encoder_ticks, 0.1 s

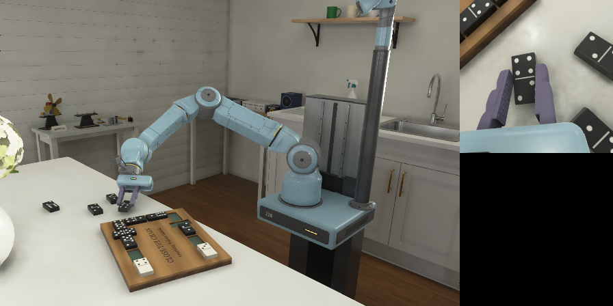R joints 63 62 52 85 8 37 79, 672 -231 30, 63 53 -57, 65 -76 0, 28. Torso joints 517. Base. Camera 1201 719 488, -69 -67 -27, -70 72 3
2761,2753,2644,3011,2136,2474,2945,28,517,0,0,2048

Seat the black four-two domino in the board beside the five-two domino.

2740,2732,2640,2997,2132,2507,2953,26,517,0,0,2048
